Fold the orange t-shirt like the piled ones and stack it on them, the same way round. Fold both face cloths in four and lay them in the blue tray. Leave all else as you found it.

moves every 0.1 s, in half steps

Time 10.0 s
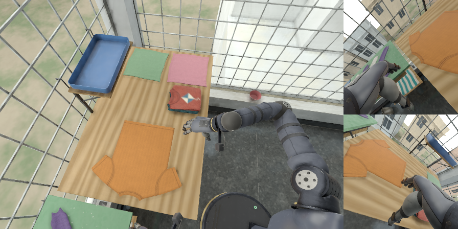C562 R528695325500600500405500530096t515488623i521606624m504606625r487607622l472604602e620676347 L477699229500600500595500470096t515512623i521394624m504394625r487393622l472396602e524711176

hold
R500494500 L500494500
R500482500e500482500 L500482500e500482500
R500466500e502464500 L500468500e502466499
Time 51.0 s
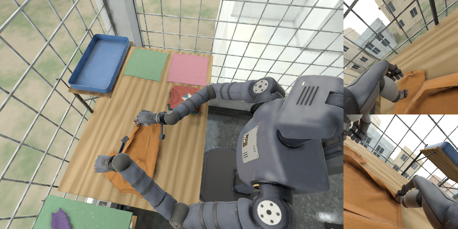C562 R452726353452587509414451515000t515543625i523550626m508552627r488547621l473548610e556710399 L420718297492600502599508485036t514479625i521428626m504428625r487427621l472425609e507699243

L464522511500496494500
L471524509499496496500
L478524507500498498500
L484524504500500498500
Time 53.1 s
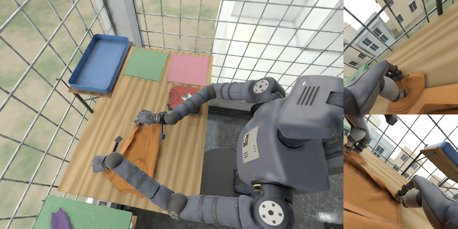C562 R452726353452587509414451515000t515543625i523550626m508552627r488547621l473548610e556710399 L413729300497600500599503487029t514476624i521433626m504431625r487431621l472430609e504694252

L502508499t501495500i500506500m500504500r500505500l500505500
Lt501495500i500506500m500504500r500505500l500505500
L502508499i500506500m500504500r500505500l500505500
Lt500495500i500507500m500504500r500505500l500505500
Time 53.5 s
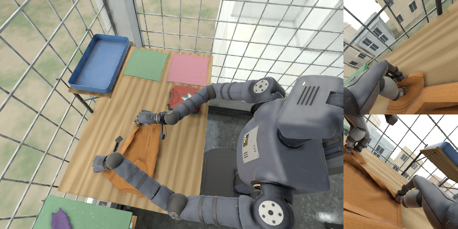C562 R452726353452587509414451515000t515543625i523550626m508552627r488547621l473548610e556710399 L414729300497600500599503487020t515473624i521439626m504436625r487437622l472435609e505695251

Lt500495500i500506500m500504500r500505500l500506500
L503508497t500495500i500507499m500504500r500505500l501505500
Lt500494500i500507499m500505500r500505500l501506500
Lt500494500i500506500m500505500r500505500l500506500
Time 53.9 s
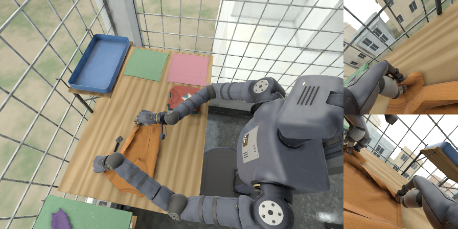C562 R452726353452587509414451515000t515543625i523550626m508552627r488547621l473548610e556710399 L414729299497600500599503487008t515468625i521447625m504441625r487443622l473442609e505695251

L500508498t500494500i500505500m500505500r500505500l500505500
Lt500494500i500506499m500505500r500505500l500505500
Lt500493499m500505500r500505500l500506500
L500510498t500497499m500505500r500505500
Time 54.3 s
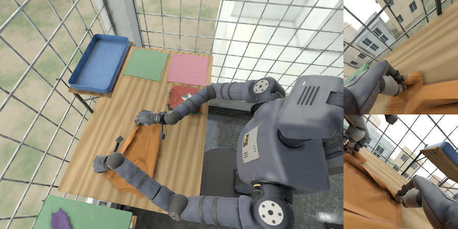C562 R452726353452587509414451515000t515543625i523550626m508552627r488547621l473548610e556710399 L414729299497600501599503487001t515465625i521450626m504447625r487449622l472449610e505695251

Lm500505500r500505500
Li500502499m500505500
Lt501490498i499505499m500501499
Lt502477492i499511496m500504497
